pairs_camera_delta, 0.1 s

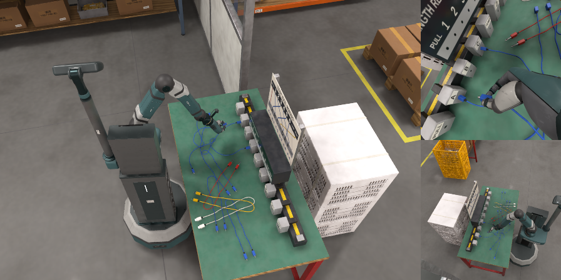R 86 -100 2284, 49 -27 83, 32 94 12, 0, tips 16 37 124, 16 59 125, 6 45 63. Base. Camera 1874, -2 -60 -80

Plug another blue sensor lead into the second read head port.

position x=+46 y=+48 z=+1 rotation rx=+3.3 ry=+2.8 rz=+10.3 grip=-1 thumb thumb_x=+4 thumb_y=+31 thumb_z=-16 index index_x=+7 index_y=-32 index_z=-17 middle middle_x=+0 middle_y=-1 middle_z=+0 | base forward=+0 left=+0 turn_left=+0.0
